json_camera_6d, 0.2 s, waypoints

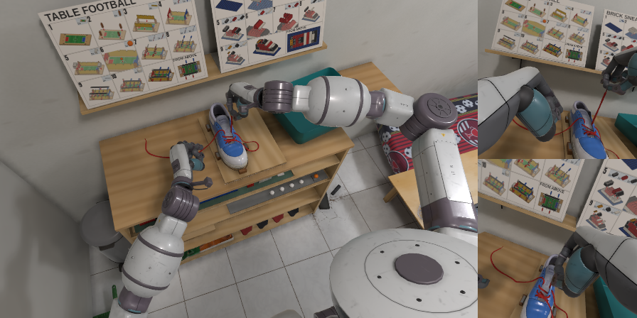R -24 -164 1054, -32 47 82, -37 -86 35, 0, tips 25 50 134, 28 65 136, 9 56 78. L -138 -35 1037, 38 -28 88, 62 78 -2, 0, tips 29 -54 100, 26 -60 154, 8 -54 93. Base. Camera 1826, 0 -54 -84
{"right": {"position": [-0.024, -0.164, 1.054], "rotation": [-0.873, 0.185, -0.452, -0.366, -0.861, 0.354], "gripper": 0.000, "thumb": [0.025, 0.050, 0.134], "index": [0.028, 0.065, 0.136], "middle": [0.009, 0.056, 0.078]}, "left": {"position": [-0.138, -0.035, 1.037], "rotation": [0.683, -0.553, -0.477, 0.621, 0.783, -0.020], "gripper": 0.000, "thumb": [0.029, -0.054, 0.100], "index": [0.026, -0.060, 0.154], "middle": [0.008, -0.054, 0.093]}, "base": [0.000, 0.000, 0.000]}

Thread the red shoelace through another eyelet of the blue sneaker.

{"right": {"position": [-0.022, -0.189, 0.996], "rotation": [-0.848, 0.161, -0.506, -0.372, -0.860, 0.350], "gripper": 0.000, "thumb": [0.025, 0.055, 0.131], "index": [0.029, 0.060, 0.133], "middle": [0.009, 0.056, 0.078]}, "left": {"position": [-0.138, -0.034, 1.037], "rotation": [0.682, -0.554, -0.477, 0.622, 0.783, -0.020], "gripper": 0.000, "thumb": [0.029, -0.055, 0.100], "index": [0.025, -0.060, 0.154], "middle": [0.008, -0.054, 0.093]}, "base": [0.001, 0.000, 0.000]}
